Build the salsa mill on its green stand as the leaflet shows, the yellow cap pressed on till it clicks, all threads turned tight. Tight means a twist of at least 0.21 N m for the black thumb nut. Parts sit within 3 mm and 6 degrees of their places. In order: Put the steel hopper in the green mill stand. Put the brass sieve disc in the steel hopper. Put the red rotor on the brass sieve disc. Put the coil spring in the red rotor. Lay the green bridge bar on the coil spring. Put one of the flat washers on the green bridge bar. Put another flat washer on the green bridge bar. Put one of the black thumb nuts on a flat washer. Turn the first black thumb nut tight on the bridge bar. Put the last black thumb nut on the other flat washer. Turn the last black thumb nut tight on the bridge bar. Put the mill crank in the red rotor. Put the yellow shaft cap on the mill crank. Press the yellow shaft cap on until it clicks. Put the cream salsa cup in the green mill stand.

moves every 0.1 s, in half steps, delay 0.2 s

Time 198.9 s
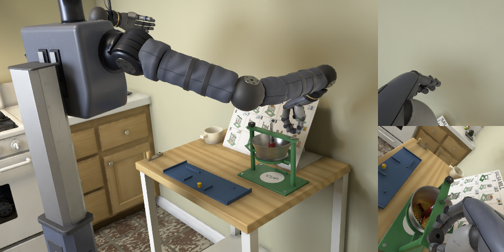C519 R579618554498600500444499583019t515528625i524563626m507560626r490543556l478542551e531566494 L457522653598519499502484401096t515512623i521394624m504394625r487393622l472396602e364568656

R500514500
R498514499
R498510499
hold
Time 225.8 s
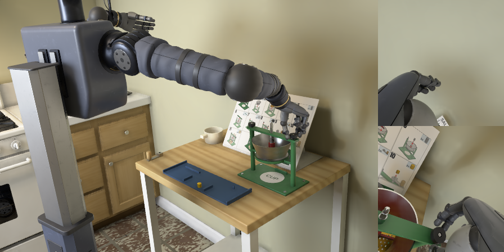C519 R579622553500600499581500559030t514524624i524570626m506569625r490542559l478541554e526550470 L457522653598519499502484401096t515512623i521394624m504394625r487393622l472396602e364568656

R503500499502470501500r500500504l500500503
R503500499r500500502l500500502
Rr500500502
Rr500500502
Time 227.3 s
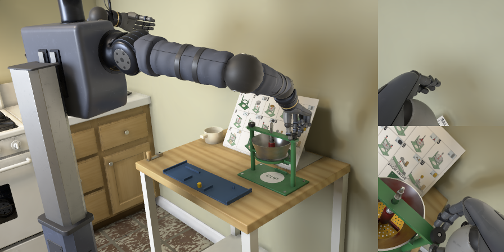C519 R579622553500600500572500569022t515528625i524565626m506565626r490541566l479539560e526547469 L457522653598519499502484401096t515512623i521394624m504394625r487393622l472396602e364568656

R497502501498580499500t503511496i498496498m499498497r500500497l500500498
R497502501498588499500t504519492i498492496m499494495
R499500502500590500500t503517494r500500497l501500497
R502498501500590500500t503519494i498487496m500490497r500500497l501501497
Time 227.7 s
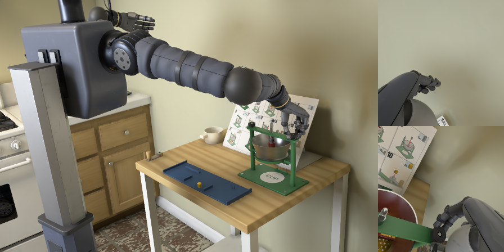C519 R579622553500600500599500512020t514531624i524565625m506565625r490541564l479539558e526560473 L457522653598519499502484401096t515512623i521394624m504394625r487393622l472396602e364568656

R502498501498590499500t503518495e506562579
R501498503498590499500m500492498r500500497l500500498
R499498502498578499500t503520494i499489497r500500497l500500498
R499498502499562502500e502528565
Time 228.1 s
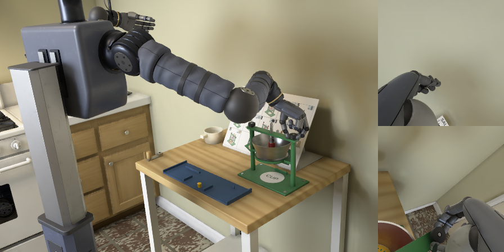C519 R579622553500600500586500449019t514530624i523564625m506563625r490541561l479540555e526574489 L457522653598519499502484401096t515512623i521394624m504394625r487393622l472396602e364568656

R499498502499538502500t503519494m500493497r500501497l500501498
R499498502498516499500i498490497l500501498
Ri498489497
Rt504513496i498492498m500495498r499501498l500501498
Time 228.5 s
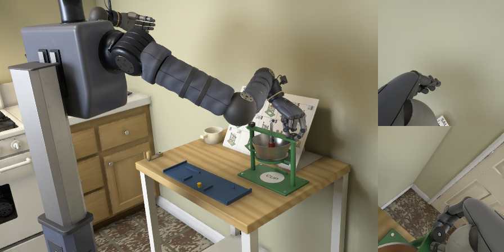C519 R579622553500600500571500430019t514530624i524564625m506564625r491541558l479540553e526578498 L457522653598519499502484401096t515512623i521394624m504394625r487393622l472396602e364568656

hold
Rr499501499l500501499
Rr500501499
hold
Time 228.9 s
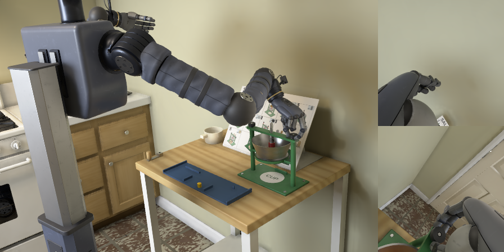C519 R579622553500600500571499430020t515530624i524565626m507564625r490543556l478542551e526578498 L457522653598519499502484401096t515512623i521394624m504394625r487393622l472396602e364568656

hold
R502496501502494501500t502509498i499494499m500496499
R502496501502482501500t500502500i500499500m500499500
R500498500500454500500t500499500i500501500m500501500
R500498500500426500500t500498500i500502500m500503500
R500498500500414500500t500497500i500504500m500504500
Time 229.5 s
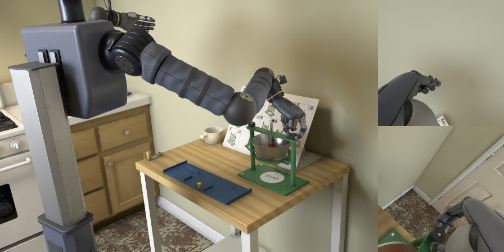C519 R579622554500600500578500438022t514528624i524565626m507564626r490543556l478542551e526576493 L457522653598519499502484401096t515512623i521394624m504394625r487393622l472396602e364568656

R500500500500410500500t500496500i500504500m500504500e501430418
R498500499502410501500r500500501
R499500497502410501500r500500503l500499501
R501500498502410501500r500499504l501498505
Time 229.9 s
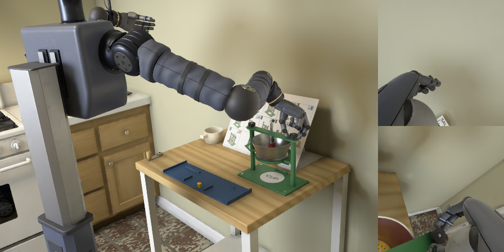C519 R579622554500600499600500507030t515525624i524570626m507569626r490543556l478542551e526562476 L457522653598519499502484401096t515512623i521394624m504394625r487393622l472396602e364568656

R501500498502414501500i500500499r500498507l500498504
R501500498502428501500r500499503l501498504
R503498499500446500500r500500502l500499505
R503500499501470498500r500500502
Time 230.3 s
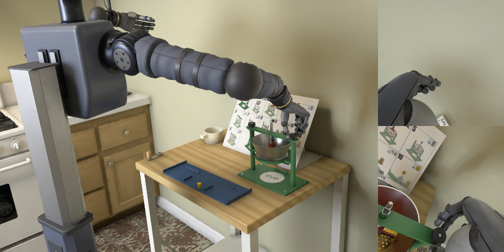C519 R579622553500600500577501564031t515524624i524570625m507569626r490541562l478539555e526549469 L457522653598519499502484401096t515512623i521394624m504394625r487393622l472396602e364568656

hold
Rr500500502
Rr500500502
hold
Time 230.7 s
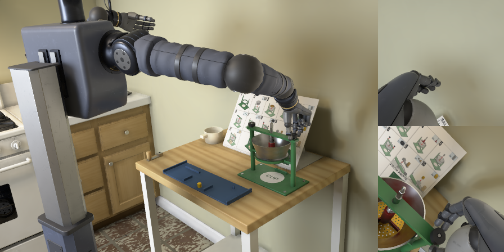C519 R579622553500600500568500574031t515524624i524570625m507569626r490541564l478539559e526547469 L457522653598519499502484401096t515512623i521394624m504394625r487393622l472396602e364568656

hold
Rr500499501
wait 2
R498500499500506500500t500509500i500492500m500491500
R498500499499516502500t500512500i500489500m500488500
R498500499499540502500i500489500m500492500
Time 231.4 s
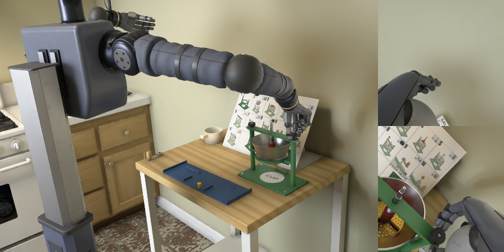C519 R579622553500600500569500572029t515525624i524569625m507568626r490540566l478539559e526547469 L457522653598519499502484401096t515512623i521394624m504394625r487393622l472396602e364568656

R500502500500564500500t501502499i499500499m500497498e496542510
R498502499500580500500t502510496i499498498m499494496r500500499l501500499
R498502499500588500500t504518494i498495498m499490495r500500497l501500497
R500500500498590499500t503521493i498491497m499488495
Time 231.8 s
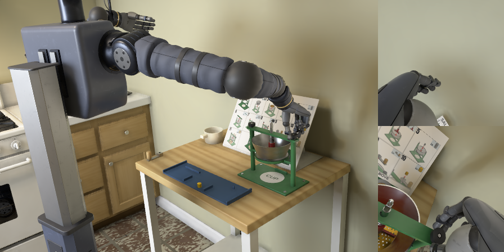C519 R579622553499600500593501537022t514529625i524565625m507565626r490540566l478539559e526555471 L457522653598519499502484401096t515512623i521394624m504394625r487393622l472396602e364568656

R500500500498590499500r500500497
R500500500500590500500t501519494r500500497l501501497e504566578
R498500499500590500500t501515496i499494499m500491497
R498500499497578501500t501517495i499493498r500500497
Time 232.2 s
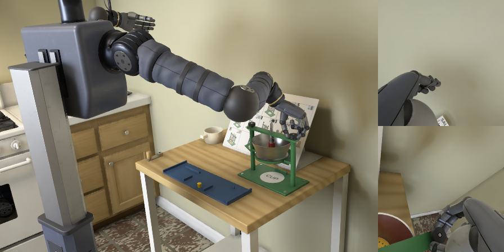C519 R579622554500600501593500463020t515529624i523564625m506564626r490540562l479539555e526572484 L457522653598519499502484401096t515512623i521394624m504394625r487393622l472396602e364568656

R498500499497560501500t502519494i499492498m499489496r500500497l500500498
R497500501497536501500l500500498e502510539
R498500499500516500500t502514496i499495499m499491497r500501497
Ri499494498l500501499
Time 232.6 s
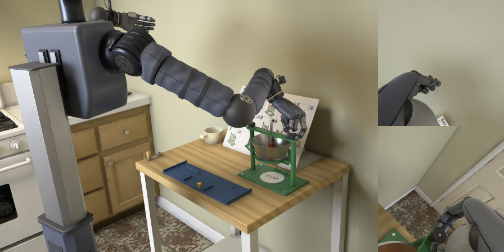C519 R579622554500600500572500431020t515530624i524564625m506564626r491540559l479540553e526579498 L457522653598519499502484401096t515512623i521394624m504394625r487393622l472396602e364568656

Rt501514496l500501499
R498500499t500513497i499495499m500492497r499501499
R498500499499494502500t500506499i500498500m500496499
R498500499500488500500t500499500i500501500m500501500r500500501l500499501
